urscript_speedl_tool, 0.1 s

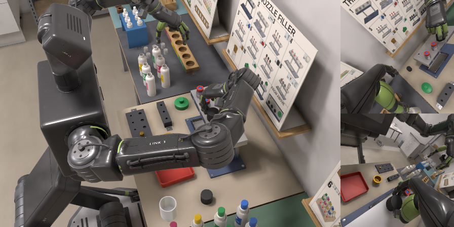R 96 935 852, -1 100 -1, -73 0 68, 31, tips 4 21 123, 26 65 125, 8 70 125, -10 43 56, -22 42 51. L -39 844 1145, -1 100 -1, -100 -1 5, 84, tips 15 3 124, 23 -96 126, 6 -97 125, -10 -41 66, -21 -39 59. Base. Camera 1151, -4 74 67, 100 5 0

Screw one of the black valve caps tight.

speedl(in_tool([-0.003, 0.003, -0.011, 0.00, 0.00, 0.00]), a=5) # right
rq_move(155) # right
set_thumb([0.000, -0.026, 0.000]) # right
set_index([0.003, 0.022, 0.002]) # right
set_middle([0.000, 0.025, 0.001]) # right
set_ring([0.000, 0.000, 0.000]) # right
set_little([0.000, 0.000, 0.000]) # right
speedl(in_tool([0.018, -0.147, 0.173, -0.01, 0.13, -0.36]), a=5) # left
rq_move(87) # left
set_thumb([0.000, -0.039, -0.001]) # left
set_index([0.000, 0.037, 0.000]) # left
set_middle([0.000, 0.047, 0.000]) # left
set_ring([0.000, 0.000, 0.000]) # left
set_little([0.000, 0.000, 0.000]) # left
set_base([0.000, 0.000, 0.00])
